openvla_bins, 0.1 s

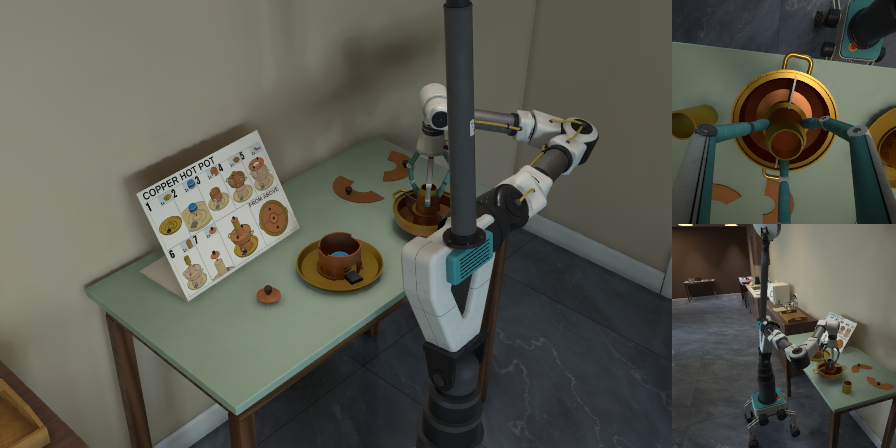R 256 -77 2445, 0 82 57, -93 22 -31, 53, tips 0 -31 198, 29 19 199, -28 17 199. Base. Camera 1449, 0 -82 -58

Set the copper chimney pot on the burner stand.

120 124 117 128 119 121 55 128 127 129 128 128 128 128 128 128 128 128 128
